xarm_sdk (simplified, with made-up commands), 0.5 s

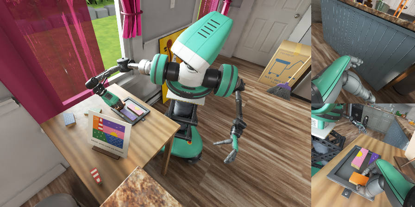R 294 -419 831, -34 15 -93, 38 93 1, 16, tips 16 26 124, 15 67 125, 7 45 62, -11 43 56, -22 41 51. L 383 271 706, 41 -71 -57, -86 -51 2, 96, tips 15 12 123, 21 -106 124, 4 -106 125, -13 -107 122, -28 -104 102. Base. Camera 903 -26 1532, -69 -17 -70, -26 96 3
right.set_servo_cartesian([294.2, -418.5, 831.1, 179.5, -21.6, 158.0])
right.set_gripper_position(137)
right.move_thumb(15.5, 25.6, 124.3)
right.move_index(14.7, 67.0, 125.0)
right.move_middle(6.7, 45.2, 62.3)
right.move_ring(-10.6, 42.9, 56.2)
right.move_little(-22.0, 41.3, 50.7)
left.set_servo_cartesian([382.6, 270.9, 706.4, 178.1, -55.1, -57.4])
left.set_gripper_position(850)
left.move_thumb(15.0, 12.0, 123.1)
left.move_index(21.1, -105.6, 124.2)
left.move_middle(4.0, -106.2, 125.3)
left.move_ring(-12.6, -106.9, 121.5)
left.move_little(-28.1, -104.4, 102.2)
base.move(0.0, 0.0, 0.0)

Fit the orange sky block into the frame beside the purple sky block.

right.set_servo_cartesian([294.2, -418.7, 830.8, 179.5, -21.6, 158.1])
right.set_gripper_position(158)
right.move_thumb(15.9, 23.6, 124.2)
right.move_index(14.7, 68.2, 125.1)
right.move_middle(6.8, 44.4, 62.9)
right.move_ring(-10.3, 42.8, 56.0)
right.move_little(-21.5, 40.9, 51.6)
left.set_servo_cartesian([382.8, 270.8, 706.4, 178.1, -55.1, -57.5])
base.move(0.0, -0.1, 0.0)
